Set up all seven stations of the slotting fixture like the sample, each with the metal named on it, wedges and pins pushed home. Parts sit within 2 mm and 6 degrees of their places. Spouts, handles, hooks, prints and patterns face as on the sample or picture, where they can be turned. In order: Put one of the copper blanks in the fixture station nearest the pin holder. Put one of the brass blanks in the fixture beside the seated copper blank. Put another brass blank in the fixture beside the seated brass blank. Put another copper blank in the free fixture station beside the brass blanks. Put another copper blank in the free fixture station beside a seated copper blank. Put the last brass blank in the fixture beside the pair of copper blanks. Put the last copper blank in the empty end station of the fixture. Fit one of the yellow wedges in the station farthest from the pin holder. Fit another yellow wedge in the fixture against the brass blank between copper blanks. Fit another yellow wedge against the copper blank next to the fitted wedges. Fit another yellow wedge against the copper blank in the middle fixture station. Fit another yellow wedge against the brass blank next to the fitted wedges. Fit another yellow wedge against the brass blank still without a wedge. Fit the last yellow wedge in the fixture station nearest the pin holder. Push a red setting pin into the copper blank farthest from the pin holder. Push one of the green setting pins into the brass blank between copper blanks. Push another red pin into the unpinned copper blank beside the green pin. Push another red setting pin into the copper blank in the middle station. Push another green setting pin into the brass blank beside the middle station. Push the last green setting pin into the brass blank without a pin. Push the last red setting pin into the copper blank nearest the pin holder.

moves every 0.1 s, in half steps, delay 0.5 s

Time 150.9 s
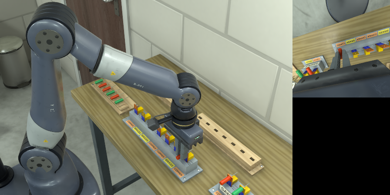C539 R517688416498600498444500583010e448584413

R500484498
R495478505
R489480516
R478482537
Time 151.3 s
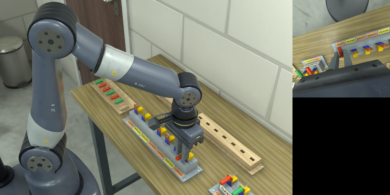C539 R518688416498600498444500583017e448584413

R464486558502500500500
R451488576
R445492584
R443494588
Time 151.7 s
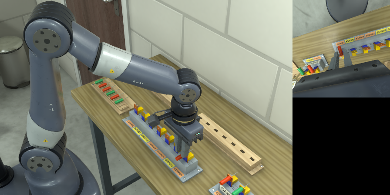C539 R517685417498600498444500583017e447584413

R442494592
R441498595502500500500
R443500594
R442502592
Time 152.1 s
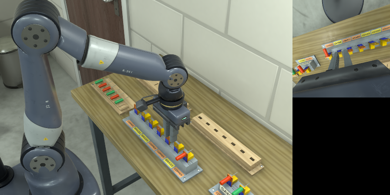C539 R508682430498600499444500583017e439582415

R442506592
R442510592
R444514592502500500500
R444520592
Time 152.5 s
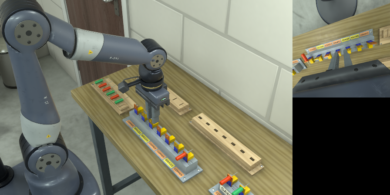C539 R496682450499600499444501583017e432581416

R442526592
R447532585
R455536576
R466538557
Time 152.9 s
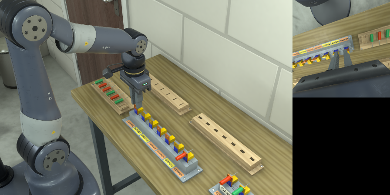C539 R483683470500600499444501583017e432581419

R478536535
R489536518502500500500
R495534507
R500526500
